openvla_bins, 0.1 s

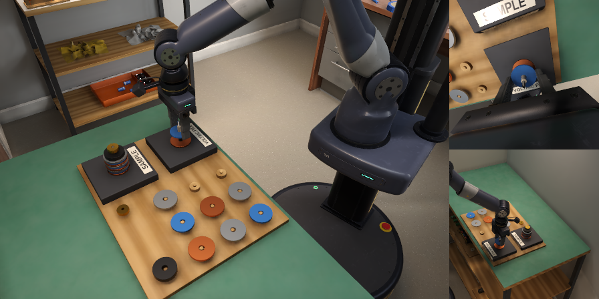R -117 -55 910, 0 74 68, -57 -55 61, 50. Base. Camera 656, 1 -74 -68

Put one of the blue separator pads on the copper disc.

128 132 132 128 128 128 85 128 128 128
